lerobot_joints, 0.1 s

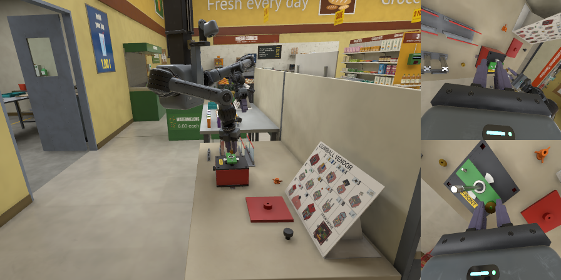R joints 111 58 -123 110 -60 14 -126, 456 -278 198, 1 26 -96, 100 -5 0, 25. L joints 116 44 -101 137 -56 -7 46, 407 52 342, 37 -43 -82, 53 -63 57, 20. Torso joints 422. Base. Camera 885 -1326 631, -44 84 -32, 89 46 -3
{"right_j1.pos": 110.6, "right_j2.pos": 58.4, "right_j3.pos": -122.8, "right_j4.pos": 110.2, "right_j5.pos": -59.8, "right_j6.pos": 13.9, "right_j7.pos": -125.6, "right_grip.pos": 26, "left_j1.pos": 115.9, "left_j2.pos": 43.5, "left_j3.pos": -101.5, "left_j4.pos": 137.1, "left_j5.pos": -56.2, "left_j6.pos": -7.1, "left_j7.pos": 45.9, "left_grip.pos": 22, "t1.pos": 421.7, "forward.pos": 0.0, "left.pos": 0.0, "turn_left.pos": 0.0}

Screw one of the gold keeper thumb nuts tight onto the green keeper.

{"right_j1.pos": 109.3, "right_j2.pos": 58.2, "right_j3.pos": -123.0, "right_j4.pos": 109.7, "right_j5.pos": -58.9, "right_j6.pos": 13.2, "right_j7.pos": -126.0, "right_grip.pos": 0, "left_j1.pos": 115.9, "left_j2.pos": 43.6, "left_j3.pos": -101.5, "left_j4.pos": 137.1, "left_j5.pos": -56.2, "left_j6.pos": -7.1, "left_j7.pos": 45.9, "left_grip.pos": 22, "t1.pos": 421.7, "forward.pos": 0.1, "left.pos": 0.0, "turn_left.pos": 0.0}
